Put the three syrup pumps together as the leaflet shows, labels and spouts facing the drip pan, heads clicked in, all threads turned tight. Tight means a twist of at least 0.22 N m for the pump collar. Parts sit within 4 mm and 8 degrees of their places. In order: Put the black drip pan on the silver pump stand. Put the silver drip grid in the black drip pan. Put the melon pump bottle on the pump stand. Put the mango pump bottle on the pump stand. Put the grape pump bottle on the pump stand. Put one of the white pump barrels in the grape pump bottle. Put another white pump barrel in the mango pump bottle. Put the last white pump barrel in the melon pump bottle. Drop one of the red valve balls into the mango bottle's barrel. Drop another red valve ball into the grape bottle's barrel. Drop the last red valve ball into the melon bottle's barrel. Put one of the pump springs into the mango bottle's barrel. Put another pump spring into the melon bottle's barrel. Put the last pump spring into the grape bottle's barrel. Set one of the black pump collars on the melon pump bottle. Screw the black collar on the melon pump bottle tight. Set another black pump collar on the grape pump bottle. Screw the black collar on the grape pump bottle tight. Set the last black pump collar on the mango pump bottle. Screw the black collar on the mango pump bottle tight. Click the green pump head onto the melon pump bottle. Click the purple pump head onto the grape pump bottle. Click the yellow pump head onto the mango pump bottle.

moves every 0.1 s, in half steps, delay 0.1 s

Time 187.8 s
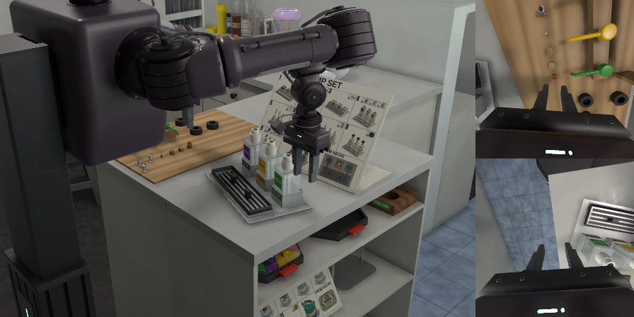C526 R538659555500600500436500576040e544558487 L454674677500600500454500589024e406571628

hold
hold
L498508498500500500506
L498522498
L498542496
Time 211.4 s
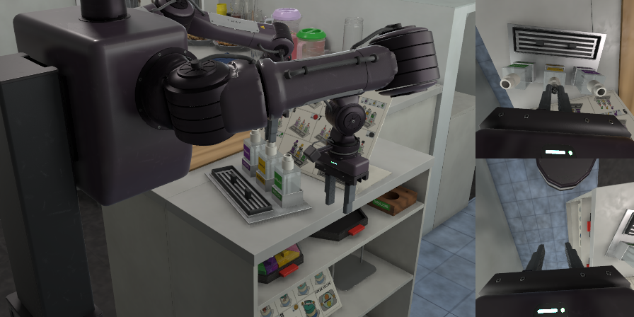C526 R553660519500600500436500577040e559558452 L518659610496600498458500591012e457566577

hold
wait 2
L494498496500500500513
hold
L496498498
hold
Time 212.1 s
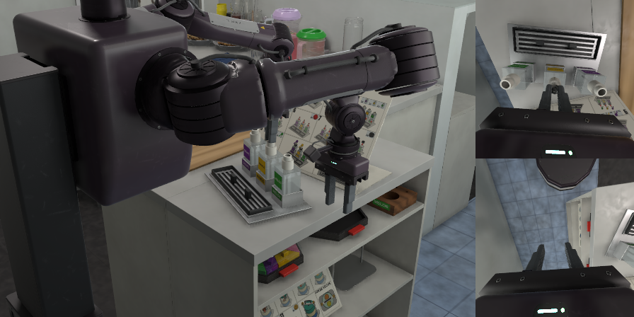C526 R553660519500600500436500577040e559558452 L518659610496600498458500591012e457566577

hold
hold
L494496496
L494490496
L494480498
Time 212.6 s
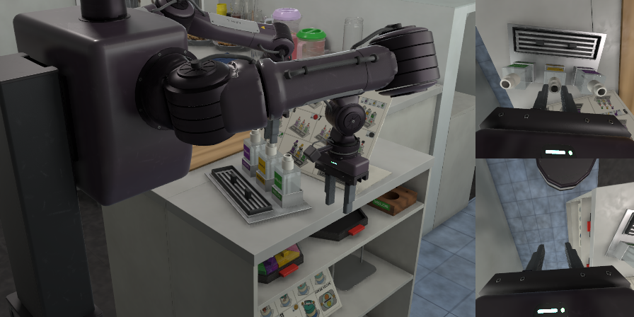C526 R553660519500600500436500577040e559558452 L518658610496600498458500591025e457566577

L488470500
L474466501
L450474507
L428488513500498498500
L408506520
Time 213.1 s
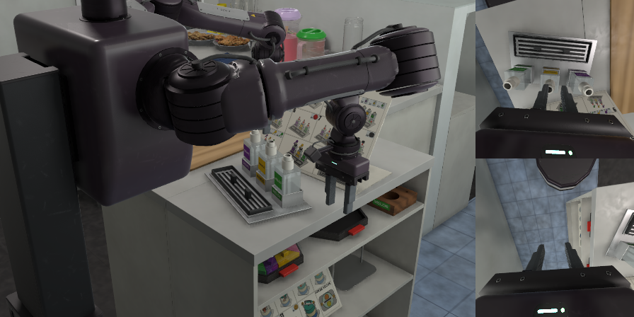C526 R553660518500600500436500577040e559558452 L509652612497600499457500590025e445560585

L394522522e411498536
L387528524500498500500e411498528
L388526522
L388526522
L389528524500498498500
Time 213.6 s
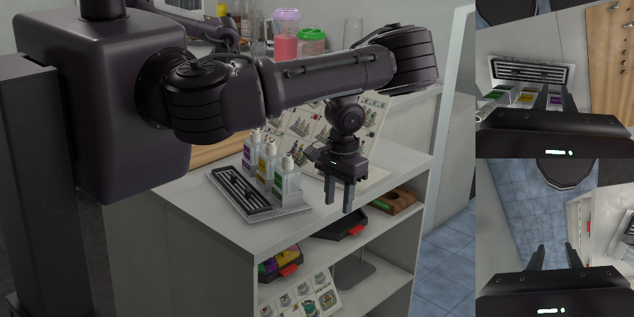C526 R553659519500600500436500577040e559558452 L479659619498600499456500590025e418560593

L389528524
L388526522
L388526522
L390528522502498498500
L390528522
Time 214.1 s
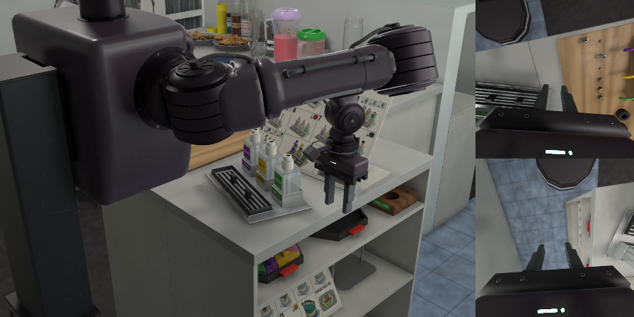C526 R553659519500600500436500577040e559558452 L449667626499600499455500589025e393564591

L392526522
L402522520500498500500
L418518516
L444512511
L466506505
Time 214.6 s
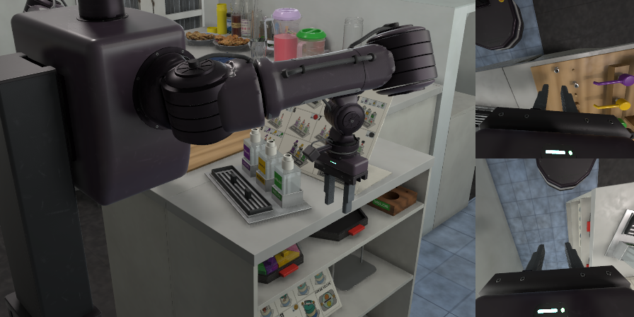C526 R552659519500600500436500577040e559558452 L425674632500600500454500589025e379567586

L484502502
L494500498
Le504508502
hold
hold
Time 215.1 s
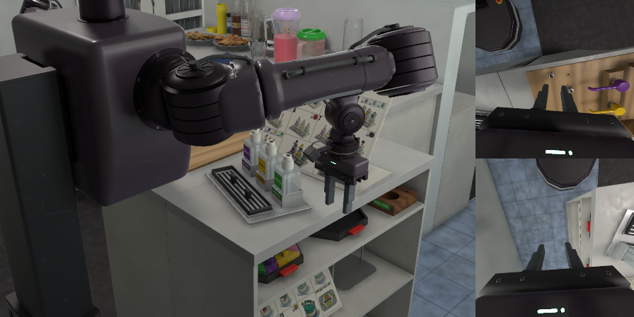C526 R553660519500600500436500577040e559559452 L423674632500600500454500589025e377569585

L500496498
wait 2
L502496496
hold
L502496498
hold
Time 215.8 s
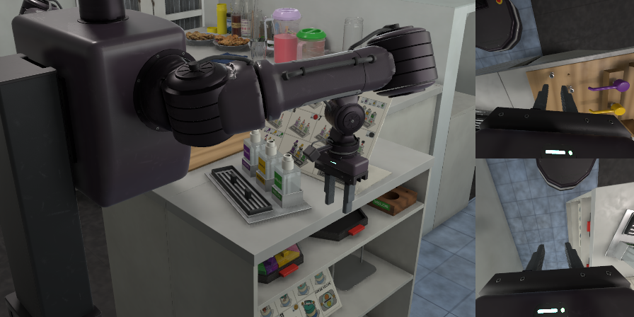C526 R553659519500600500436500577040e559558452 L423674632500600500454500589025e377569586

hold
L500498496
L500498502500494500496
L502498512502482500500
L503496528502464500500
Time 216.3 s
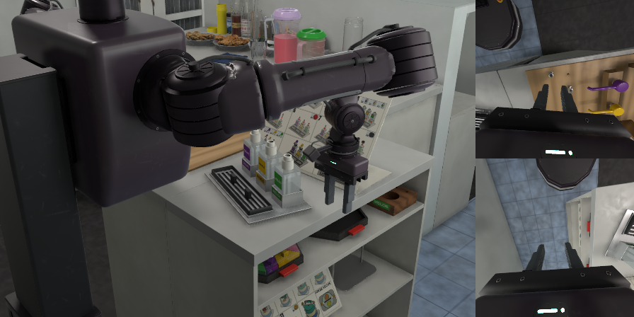C526 R553659519500600500436500577040e559558452 L423674634500600500448500586025e378569586

L505496546500442500500
L507498558500430500500
L507498562502426500500
L505496554502436500500
L503496534500456500500
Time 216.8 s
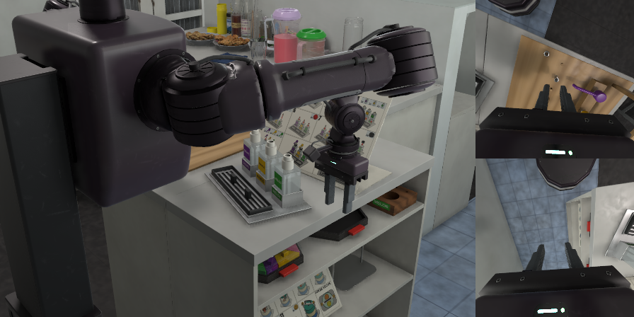C526 R553660519500600500436500577040e559558452 L425674649500600500409500541021e391571591

L502496516500476500500
L500496504502490500500
hold
hold
hold
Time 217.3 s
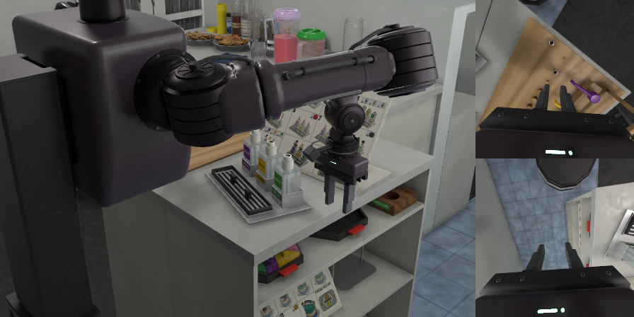C526 R553659519500600500436500577040e559558451 L425674652500600500405500530021e394572591

L498498492500500500510
L496498488
L494498482500498500500
L494498480
L494498482
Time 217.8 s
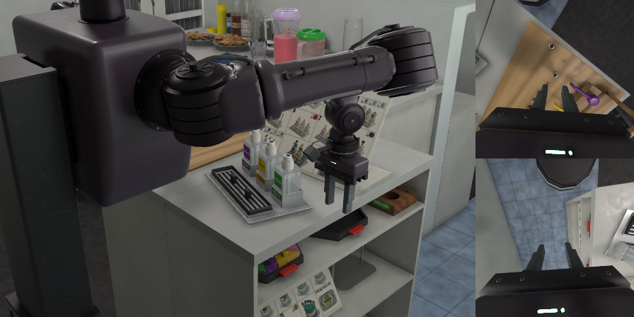C526 R553659519500600500436500577040e559558452 L424674649500600500404500529031e390572591

L496498488
L498498492
L498498494500498500500
hold
hold
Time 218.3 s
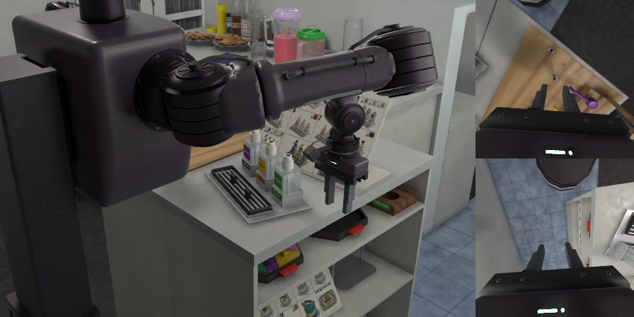C526 R553660519500600500436500577040e559558452 L424674648500600500404500528031e389572590

hold
L498508494
L498520494
L500540494
L500554496
L500554496e534524507
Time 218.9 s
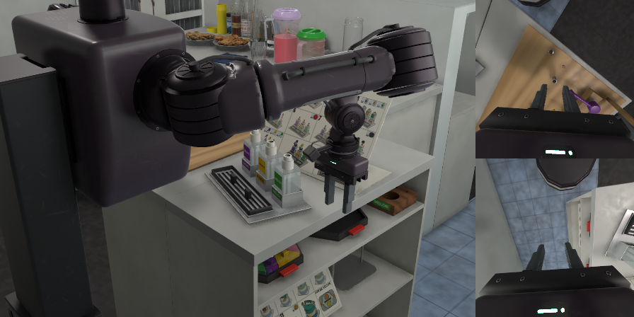C526 R553659519500600500436500577040e559558452 L423681647500600500404500528031e392575591

L500544496e530516503
L500526496e522514502
L498510496
L500502498
hold
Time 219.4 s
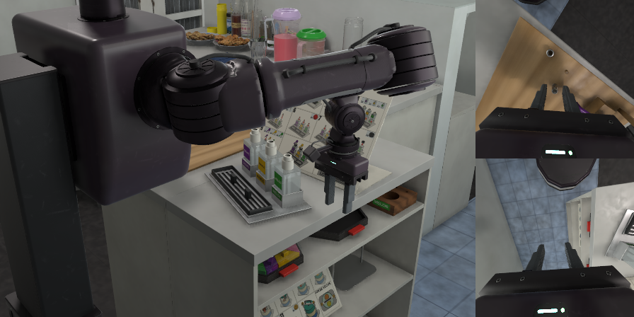C526 R553660519500600500436500577040e559558452 L423690647500600500404500528031e395578591

L500500496
hold
hold
hold
L498496498500500500469
hold
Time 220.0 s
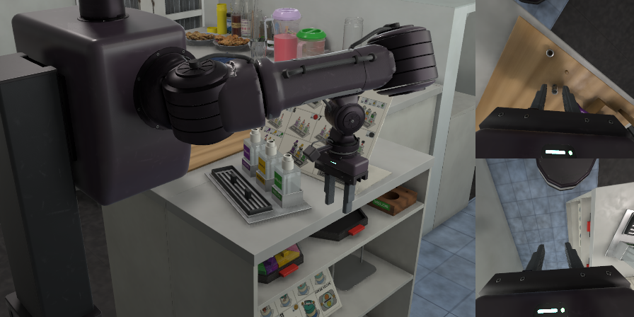C526 R553659519500600500436500577040e559558452 L424690647500600500404500528031e395578591

hold
hold
hold
hold
L500492496
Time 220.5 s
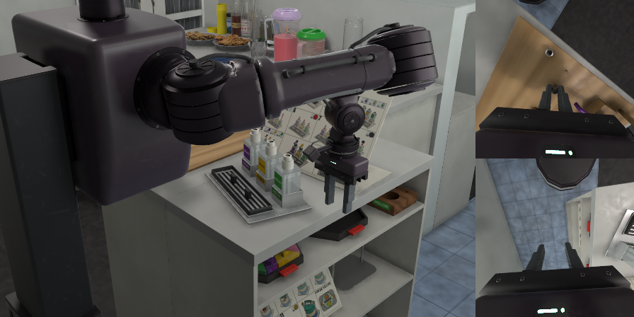C526 R553659519500600500436500577040e559558452 L423690647500600500404500528012e395578591

L500484496
L502470496
L504454494
L518446486500502500500
L537444475500504500500
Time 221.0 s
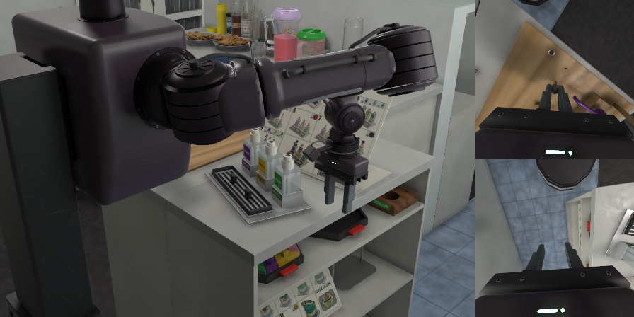C526 R553659519500600500436500577040e559558452 L425681646500600500404500529012e391574591

L559450463500506500500
L581458454500506500500
L595466446500508500500e534486511
L601468442500510500500
L601470442500508500500
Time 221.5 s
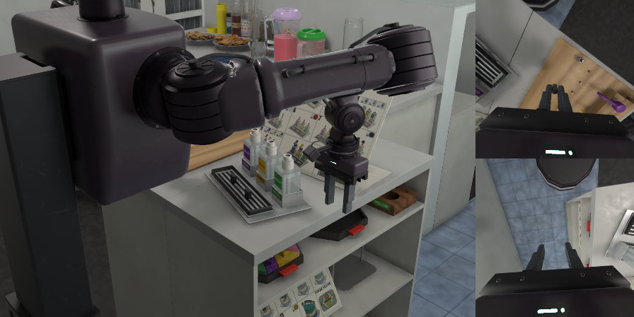C526 R553659519500600500436500577040e559558452 L447671634500600500407500536012e394570592

L599470440500508500500
L599470440500508500500
L601470440500510500500
L601470442500510500500e580488506
L601470442498508500500
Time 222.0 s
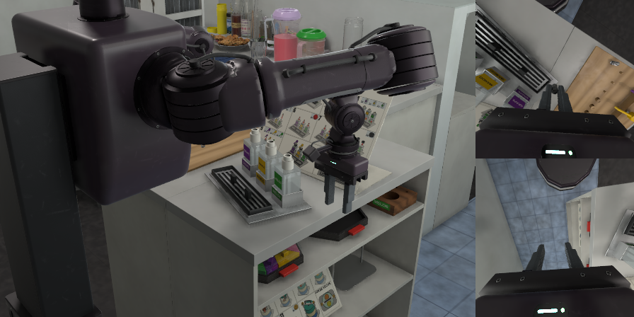C526 R553659519500600500436500577040e559558452 L475663619500600500410500543012e410568593

L601470440498508500500
L601470440500508500500e594478488
L601468442502508500500e596476482
L601468442502510498500e599470472
L599472440500510498500e599474464
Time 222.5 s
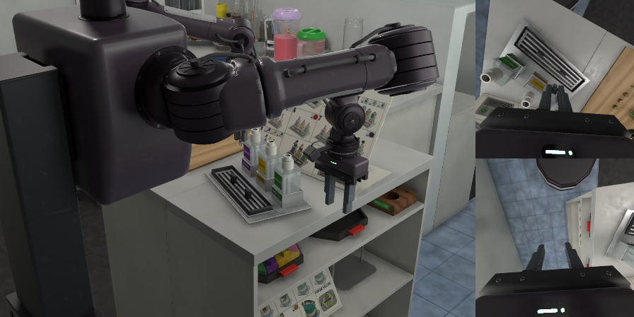C526 R553660519500600500436500577040e559558452 L503655603500600500414500551012e434562589

L599468444500508500500
L591472446500508500500
L583476452500508498500
L563480461
L541486475500504500500
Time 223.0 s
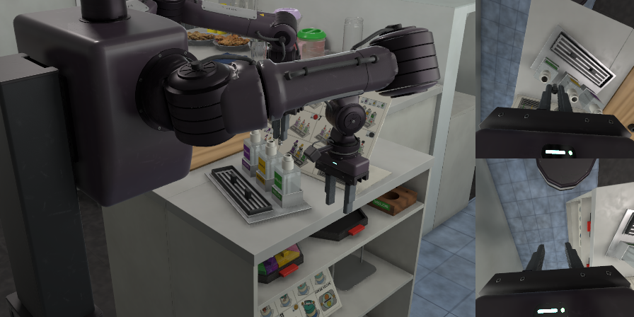C526 R553660518500600500436500577040e559558452 L527648589500600500417500556012e456560578

L518492486
L504496494
hold
hold
L496500500
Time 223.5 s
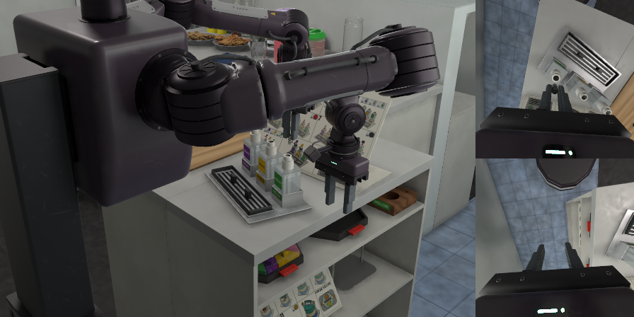C526 R553660519500600500436500577040e559558452 L530647588500600500418500557012e459560575

hold
hold
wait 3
L494504496498500500500
L492510494496500502500
L490516494496500504500
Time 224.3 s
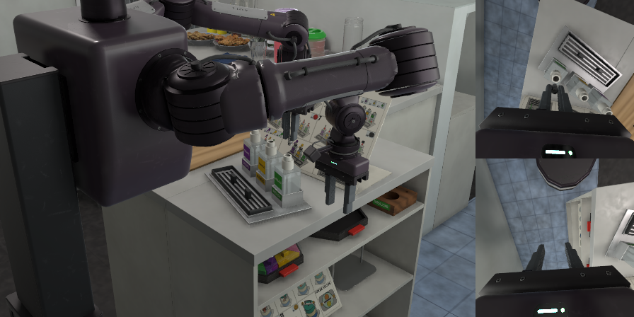C526 R553660518500600500436500577040e559558452 L530649587499600499418500557012e459561575

L488520494496500504500
L490522496
L494520498
L496516498
L496512498
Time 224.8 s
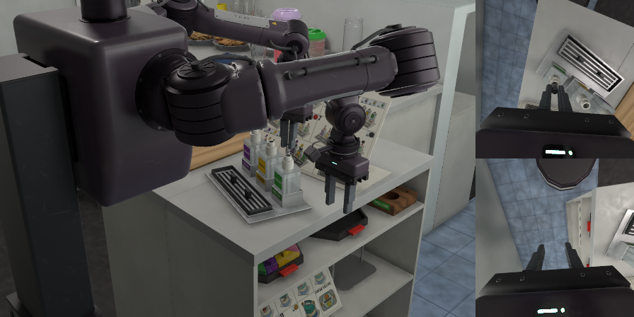C526 R553660519500600500436500577040e559558452 L529655587497600497418500557012e460564575

L496510498
L496506498
L496502498
hold
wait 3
L494498498
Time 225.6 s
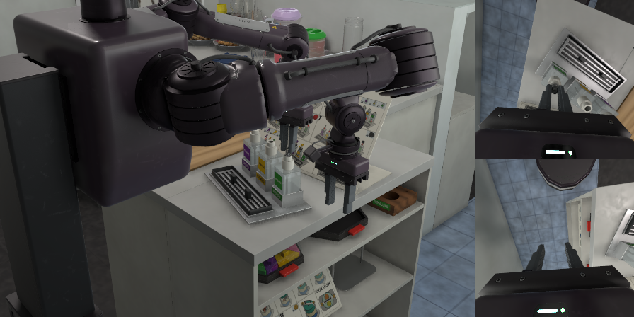C526 R553660518500600500436500577040e559558452 L529656587497600497418500557012e461565574

L492498500
hold
hold
hold
L496502498
L496506498
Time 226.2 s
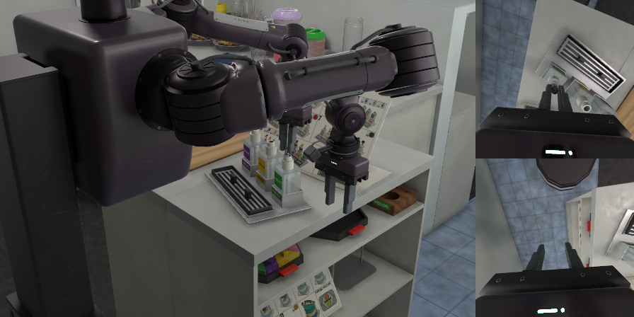C526 R553660518500600500436500577040e559558452 L528656587497600497418500557012e460565575

L496510498
L496510498
L496508498
hold
hold
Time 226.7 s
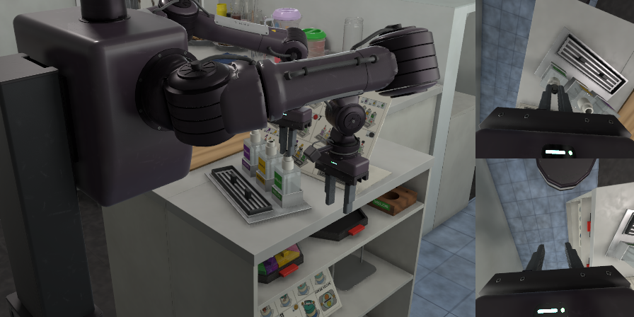C526 R553660519500600500436500577040e559558452 L528659587497600497418500557012e460567575

hold
L496500500498500500513
hold
hold
hold
hold
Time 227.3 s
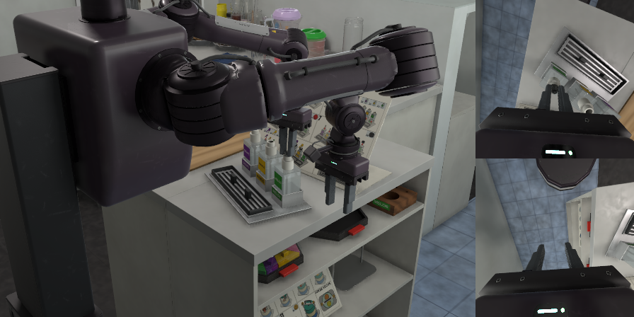C526 R553660519500600500436500577040e559558452 L528659587497600496418500557025e461567574

hold
L496492498
L496484498
L490476498e500480498
L482468496502500500500e490476508
